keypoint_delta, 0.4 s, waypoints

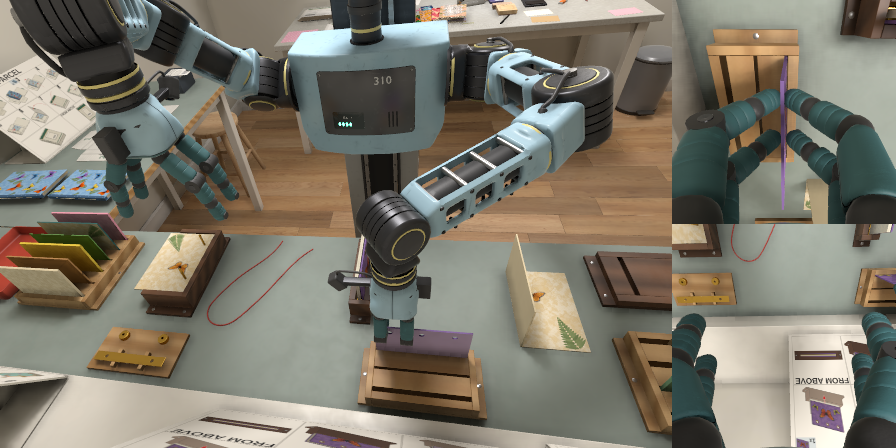R -240 276 368, 0 100 0, 98 0 -17, 112, tips 19 -66 131, 19 66 131, -19 66 131, -19 -66 131. L 25 530 316, 0 100 0, 17 0 98, 1, tips 19 7 131, 19 -10 131, -19 -10 131, -19 10 131. Base. Camera 643, -9 68 73, 99 13 0

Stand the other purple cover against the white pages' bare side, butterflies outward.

R500500500 L500472500500499496502499505t500487494i500517492m500517493r500483493 B500500500
